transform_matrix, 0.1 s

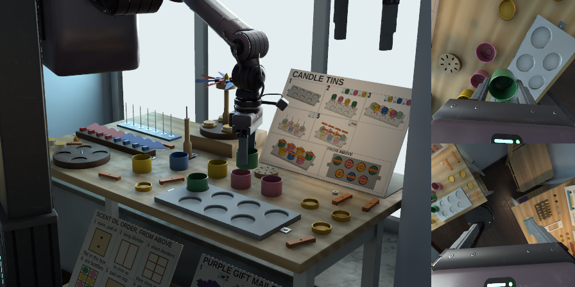R 393 -476 493, 0 0 -100, 0 -100 0, 110. L 457 25 117, 0 0 -100, -72 -69 0, 55. Base. Camera -323 -1355 665, 43 85 -31, 89 -45 0
right matrix: 1.000 -0.001 -0.002 0.393 -0.001 -1.000 0.004 -0.476 -0.002 -0.004 -1.000 0.493; gripper: 0.110
left matrix: 0.689 -0.725 -0.001 0.457 -0.725 -0.689 0.003 0.025 -0.003 -0.001 -1.000 0.117; gripper: 0.055
base: 0.000 0.000 0.000

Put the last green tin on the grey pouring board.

right matrix: 1.000 0.000 -0.001 0.393 0.000 -1.000 0.001 -0.474 -0.001 -0.001 -1.000 0.494
left matrix: 0.689 -0.725 -0.001 0.457 -0.725 -0.689 0.001 0.026 -0.001 0.000 -1.000 0.117; gripper: 0.052
base: 0.000 -0.033 0.022
